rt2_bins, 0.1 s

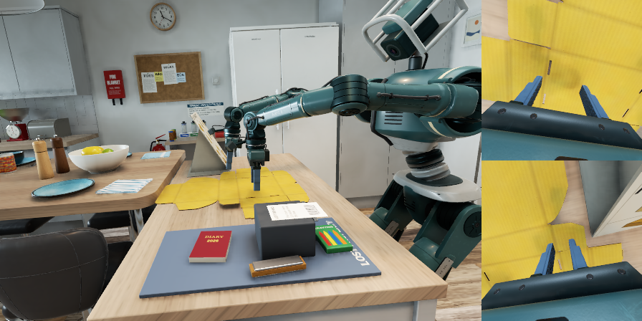R 658 -193 55, 16 2 -99, 0 -100 -2, 28. L 574 24 42, 5 -1 -100, -1 -100 1, 73. Base. Camera 663 895 328, -5 -97 -23, -100 7 -6

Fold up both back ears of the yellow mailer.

0 126 122 127 130 127 128 117 140 140 129 125 122 127 92 128 128 128
